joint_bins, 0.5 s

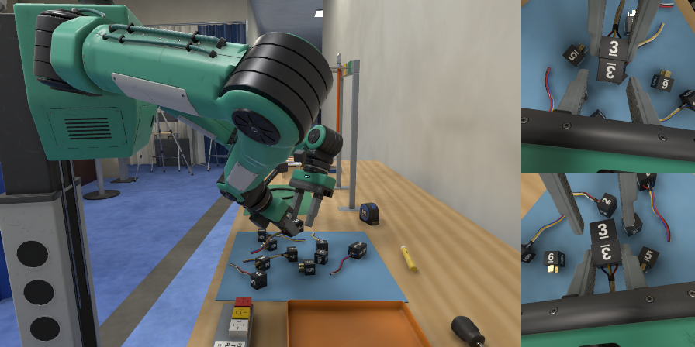R joints 78 43 -125 128 2 -54 -87, 470 -106 101, 59 38 -71, 53 -85 -2, 29. L joints 55 8 -69 80 78 -94 97, 509 -82 114, -36 -22 -91, -52 85 0, 46. Torso joints 699. Base. Camera 293 -905 415, 14 97 -21, 99 -14 -2

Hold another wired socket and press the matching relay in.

130 158 134 98 86 233 124 0 123 137 144 151 127 137 175 107 128 128 128 128
